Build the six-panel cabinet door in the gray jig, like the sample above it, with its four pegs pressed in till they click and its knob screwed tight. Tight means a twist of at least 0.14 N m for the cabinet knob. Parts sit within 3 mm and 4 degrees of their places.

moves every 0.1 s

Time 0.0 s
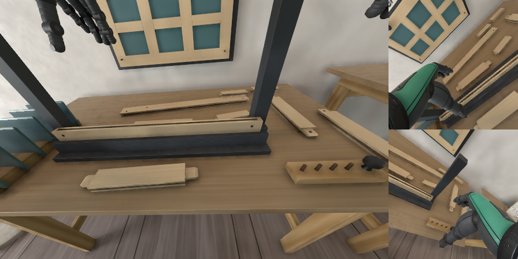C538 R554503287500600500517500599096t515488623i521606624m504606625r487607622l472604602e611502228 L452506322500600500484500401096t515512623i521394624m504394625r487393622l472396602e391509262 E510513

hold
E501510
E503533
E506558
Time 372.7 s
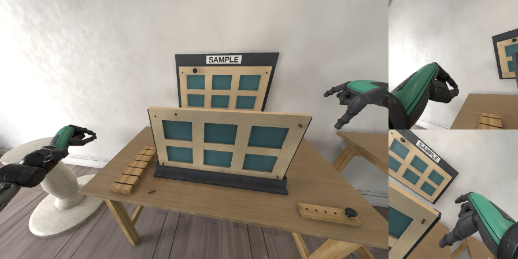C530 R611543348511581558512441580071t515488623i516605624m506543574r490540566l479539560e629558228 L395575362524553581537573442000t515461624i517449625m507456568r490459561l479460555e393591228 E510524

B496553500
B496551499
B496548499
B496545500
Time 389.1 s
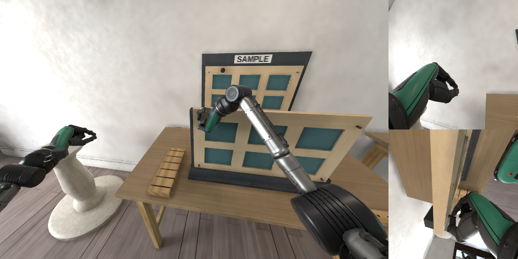C530 R503565378424519562517598491000t518536606i519554608m507544568r490542560l478540554e564572283 L395575362524553581537573442000t515461624i517449625m507456568r490459561l479460555e390591228 E510524

Rt500499500i500501500
Rt500498500i500502500
Rt500497500i500503499
Rt500496500i499505500m500500501l500500501
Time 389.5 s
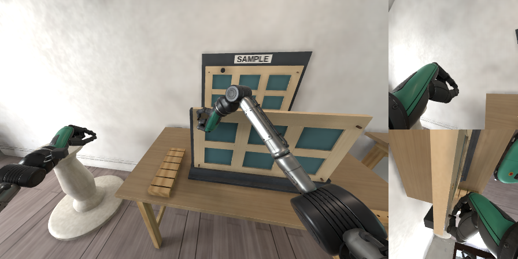C530 R503565378424519562517598491002t518533606i519556607m507544568r490542560l478540554e564572283 L395575362524553581537573442000t515461624i517449625m507456568r490459561l479460555e390591228 E510524

Rt500494501i499508500m500499503r500500502l500499502
Rt500497500m500499504l500499504
Rt500499500
Rm500500503r500500502
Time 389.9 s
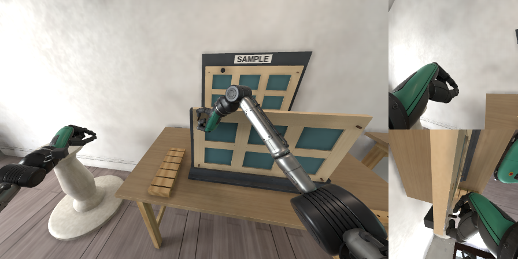C530 R503565378424519562517598491008t518530606i518563608m507543572r490542562l478539558e564572283 L395575362524553581537573442000t515461624i517449625m507456568r490459561l479460555e390591228 E510524

R500500496l501500502 L502494500t500498499i500502499
R499500489r499500502 L505484500501501501500t500502500i500497500m500500502r499500502l500500502
R501500481501499498500m500500501 L509471501501502503500t500507501i499491501m500500505l500501504
R508501474501497496500r500499501e517511492 L514459501501503503500t500509501i499489501m500500506
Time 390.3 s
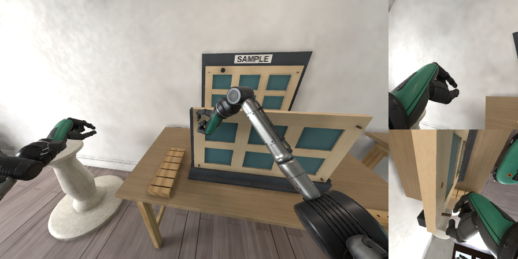C530 R504566372424520562519598492008t518530606i518563608m507543574r490542564l479539560e566575282 L398566362524553581533574442000t515465624i516443625m507457572r490459562l479460558e388589230 E510524

R518504474502494494500r500499501 L518452501502504504500m500501503r500500502l500501503
R530506478503491490500 L522452501503504504500m499500502r500500502
R538507482504489488500r500499501 L526455501504504505500t500501500r500500502
R541507484504488487500 L531458500504503505500
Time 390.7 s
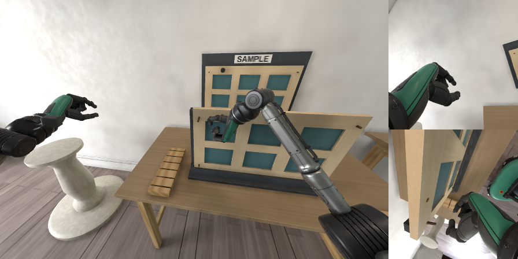C530 R517569362420529553534594500008t518530606i518563608m507543574r490540566l479539560e577579277 L408546363526551582525579444008t515470624i516437626m506457575r490459565l478461560e383582237 E510524

R541507484504487487500 L537464499505502505500r500501501e496490521
R540506483504488487500 L543471497506502505500
R540507483504488487500 L547479495506501505500r500501501
R539507483504488487500 L549486494506500505500
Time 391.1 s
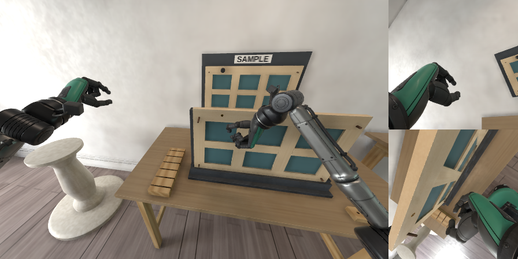C530 R535572354418542540550585514008t518530606i518563608m507543574r490540566l479539560e590579270 L427534362523546586518585450008t515470625i516437626m506456575r490460566l478461560e383580247 E510524

R539506483504488488500 L551494494507499504500
R539506483504488488500e528495480 L552502494507499504500
R539507483504489487500e528494479 L552507493507499504500
R539507483504489487500 L551511492507498503500
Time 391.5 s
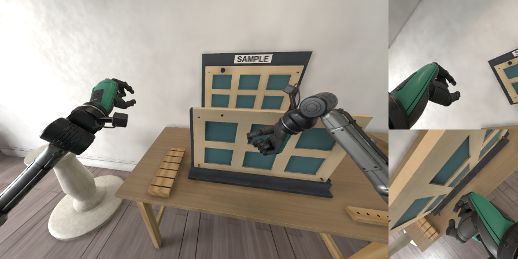C530 R552576346422555529562573528008t518530606i518563608m507543574r490540566l479539560e602578261 L450535359519538591514590460008t515470625i516437626m506456575r490460566l478461560e389585257 E510524

R539507483503489487500 L550515493507498503500
R539506483504488487500 L550517493507498504500e536528515
R538507483504488487500 L550518493507498504500e538526511
R538507483504489488500 L550518493507499503500e540526507
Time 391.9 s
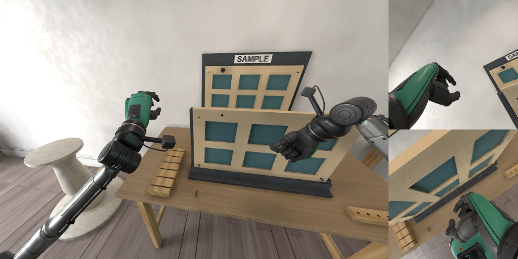C530 R569579338430568520569558544008t518530606i518563608m507543574r490540566l479539560e612575250 L472542356514529595510595470008t515470625i516437626m506456575r490460566l478461560e405598264 E510524

R538507483504489488500 L549519493507499503500e541524503
R538507482504489487500 L549520494508498503500e539520500
R533506485504490489500 L548521496509499503500e535516499
R523504489503493492500 L547523498510500504500e530512499
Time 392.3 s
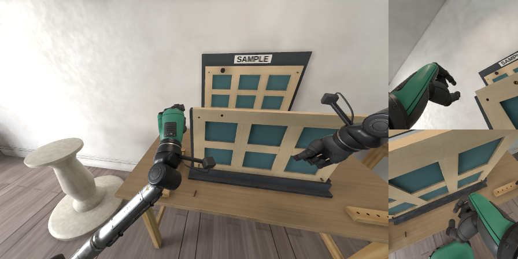C530 R584583331440579514569543558008t518530606i518563608m507543574r490540566l479539560e619571238 L493550354511517598506598482008t515470625i516437626m506456575r490460566l478461560e422607265 E510524

R513502494501496496500 L538524503512502504500e517506501
R505500498 L521523512513505504500e498497505
L507520520511506504500
R499500500500500499500 L501511525507504502500
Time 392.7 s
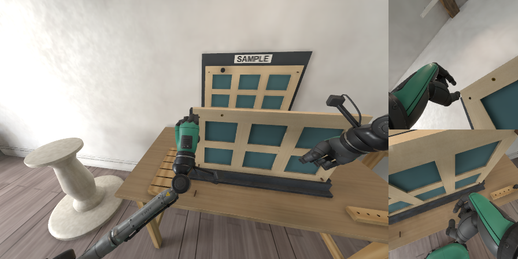C530 R587583330441580513569541559008t518530606i518563608m507543574r490540566l479539560e621570234 L502559360516501599500600499008t515470625i516437626m506456575r490460566l478461560e425607267 E510524

L501503523
L502500516
L501500508
R500499500 L500500504
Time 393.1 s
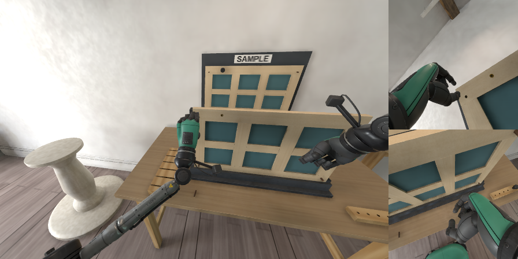C530 R587583330442580513569541560008t518530606i518563608m507543574r490540566l479539560e621570234 L503559366517500599500600500008t515470625i516437626m506456575r490460566l478461560e426605271 E510524

hold
hold
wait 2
Lt500501500i499498500
Lt500509502i499488502
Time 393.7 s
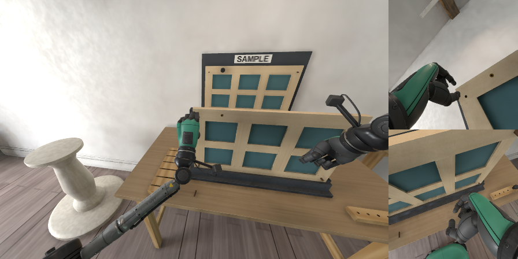C530 R587583330442580513569541560008t518530606i518563608m507543574r490540566l479539560e621570235 L503559366517500599500600500008t515470625i516437626m506456575r490460566l478461560e426605271 E510524

Lt500523502i499474501
Lt500534500i500466499
Lt500533497i500470496
hold
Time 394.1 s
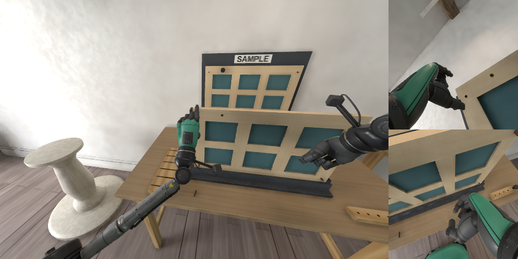C530 R587583330442580513569541560008t518530606i518563608m507543574r490540566l479539560e621570235 L503559366517500599500600500059t515503626i515401626m506456575r490460566l478461560e426605271 E510524

hold
hold
hold
L495503503498503498500t500491501i500505501
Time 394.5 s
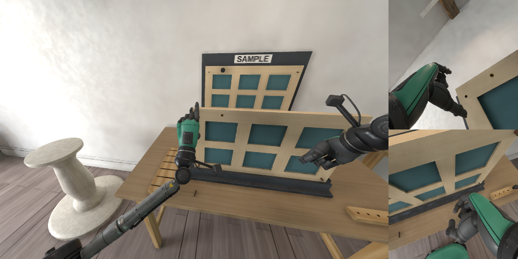C530 R587583330442580513569541560008t518530606i518563608m507543574r490540566l479539560e621570235 L503559366517500599500600500071t515512623i515395624m506456575r490460566l478461560e426605271 E510524

L489509507495505494500t500485501i500510501
L482522511490503489500t500485499i500512501
L478533513485500485500t500489493i500513494
L476540512481496484500t500489486i500513488
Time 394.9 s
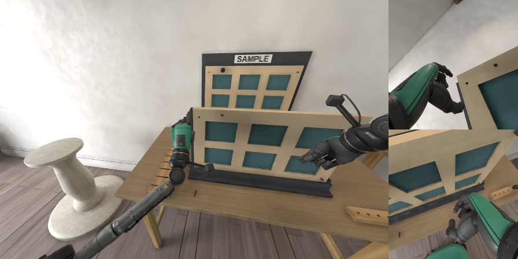C530 R587583330442580513569541560008t518530606i518563608m507543574r490540566l479539560e621570235 L496569370522512597515598485046t515494622i515410624m506456575r490460566l478461560e424606268 E510524

L477544509479491485500t501490485i501513484
L479547505479488486500t501490489i501510488
L481547503478486486500t502488494i502510494e521511486
L482547502477484486500t501490498i501509499e525509490
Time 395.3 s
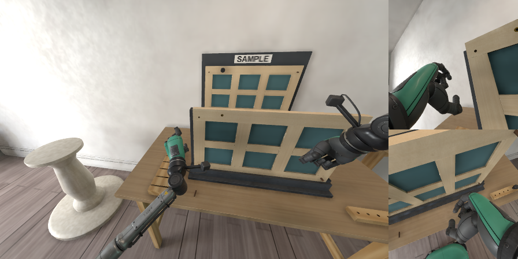C530 R587583330442580513569541560008t518530606i518563608m507543574r490540566l479539560e621570235 L486590373513538592540583460025t516481607i516426608m506456575r490460566l478461560e431612261 E510524

L485549501477483487500t500496499i500505500e528507493
L491550496477483486500i501505500e522502501
L496550491477483484500t500501500e514498509
L504547485479483483500t500499500e512496513
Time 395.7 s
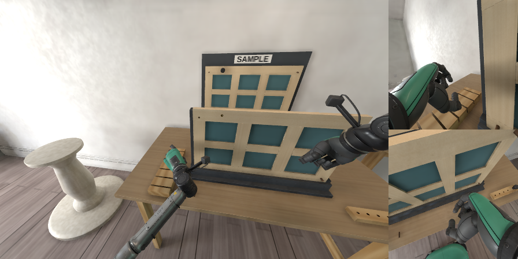C530 R587583330442580513569541560008t518530606i518563608m507543574r490540566l479539560e621570235 L481613371503565576568554450017t517476606i518433608m506457575r490460566l478461560e439613260 E510524

L512544480481484483500t501496500i500501500e513496513
L519540476483485484500t500499499i500502499m500500499r500500499l501500499e514496511
L524537473485486484500t500499500i499500500m501500500r500499500l501500500e515497509
L527534471487487484500i500501500e521500500
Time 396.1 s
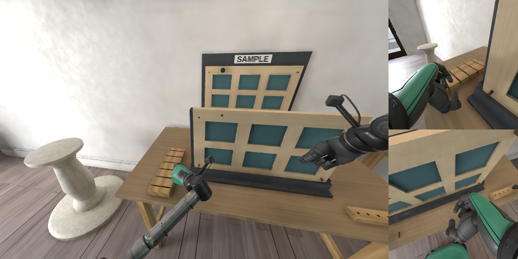C530 R587583330442580513569541560008t518530606i518563608m507543574r490540566l479539560e621570235 L489632360507581558588522458014t517474606i518434607m506457574r490460565l479461559e445612265 E510524

L526533472489488485500t500498500i500502499m500500498r500500498l500500498e526503491
L520532478491491489500t500499500i500499500m499500500r500500501l499500500
L513530486494494493500i500499500r500500501l500500501
L506523493497497496500m500500501l500500501
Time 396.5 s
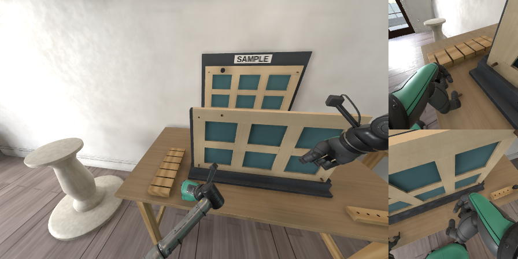C530 R587583330442580513569541560008t518530606i518563608m507543574r490540566l479539560e621570235 L498647350514586549595502470013t517473606i518434607m506457574r490460566l478461559e454613261 E510524

L501515498
L500507500
hold
hold
